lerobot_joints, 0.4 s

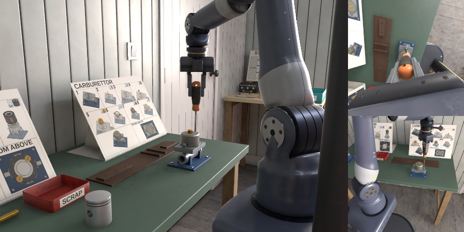R joints 26 23 79 -1 76 26, 462 -196 238, 2 -3 -100, -78 -63 0, 31. Torso joints 480. Base. Camera -160 664 382, 63 -75 -21, -77 -64 0
{"j1.pos": 25.6, "j2.pos": 23.5, "j3.pos": 78.6, "j4.pos": -0.7, "j5.pos": 76.1, "j6.pos": 25.8, "grip.pos": 29, "t1.pos": 480.0, "forward.pos": 0.0, "left.pos": 0.0, "turn_left.pos": 0.0}

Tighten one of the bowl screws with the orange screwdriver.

{"j1.pos": 25.2, "j2.pos": 23.7, "j3.pos": 77.8, "j4.pos": -1.4, "j5.pos": 77.1, "j6.pos": 56.7, "grip.pos": 20, "t1.pos": 479.9, "forward.pos": 0.0, "left.pos": -0.1, "turn_left.pos": 0.0}
